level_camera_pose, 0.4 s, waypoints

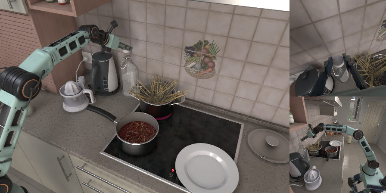R -110 518 1053, 46 58 68, 83 -1 -55, 40. Camera 864, -1 63 78, 100 1 0
R473629513546558568583499445040

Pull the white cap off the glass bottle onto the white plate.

R481633478556558560574499432030
